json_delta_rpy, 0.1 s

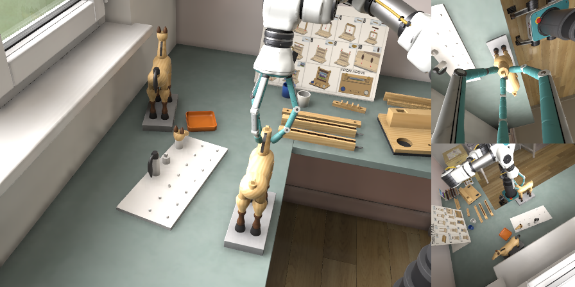R 440 -91 951, -1 26 -97, -63 75 21, 25, tips 0 -18 198, 18 12 199, -15 9 198. Base. Camera 366 727 1535, 17 -78 -60, -97 -25 5

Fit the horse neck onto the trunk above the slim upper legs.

{"arm": {"position": {"x": 5.3, "y": -3.5, "z": 15.8}, "rotation": {"roll": -0.6, "pitch": 0.5, "yaw": -2.0}, "grip": 0.17, "index": {"index_x": 1.4, "index_y": 0.6, "index_z": 0.2}, "middle": {"middle_x": -1.7, "middle_y": 0.9, "middle_z": -0.1}}}
